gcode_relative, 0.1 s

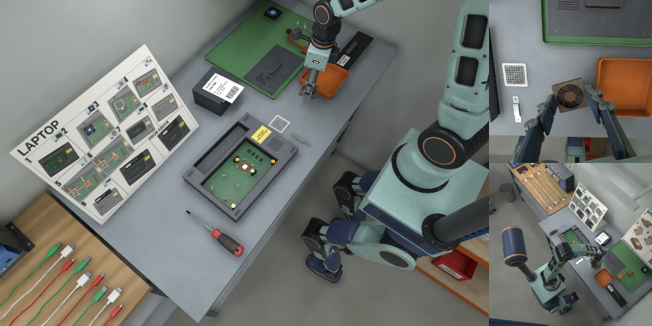R 420 -92 85, -1 0 -100, 29 -96 -1, 53. Base. Camera 179 574 884, 27 -36 -89, -79 -61 0

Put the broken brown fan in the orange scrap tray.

G91 G1 X-1.2 Y-22.7 Z-0.5 A-0.3 B0.0 C-4.0 S49.4
